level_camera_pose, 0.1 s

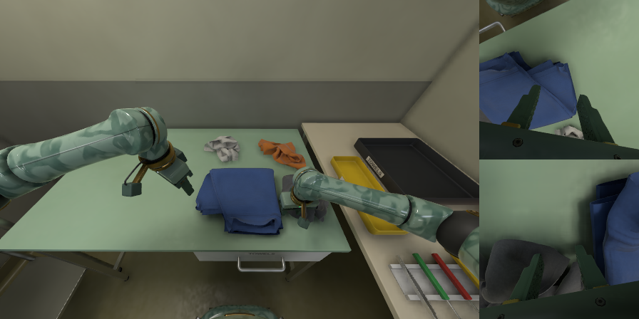R 191 561 284, 0 99 10, -100 0 -6, 44. L -163 372 268, 9 99 13, -82 -1 58, 51. Base. Head 0 45. Camera 1380, 0 71 71, 100 0 0
R548640321500599510400500494044 L459593317509599513418499558051 B500500500 E500500

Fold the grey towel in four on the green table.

R548641321500599511400500494044
